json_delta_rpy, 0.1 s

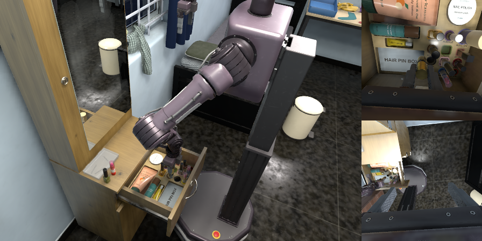R 392 -209 1242, 0 0 -100, 0 -100 0, 110. L 240 184 698, -1 0 -100, 0 -100 0, 23. Base. Camera -35 886 1730, 25 -69 -68, -91 -41 8

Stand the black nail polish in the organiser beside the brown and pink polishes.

{"right": {"position": {"x": 0.0, "y": -0.3, "z": -0.1}}, "left": {"position": {"x": -7.8, "y": -10.8, "z": -12.5}, "grip": 0.17}}
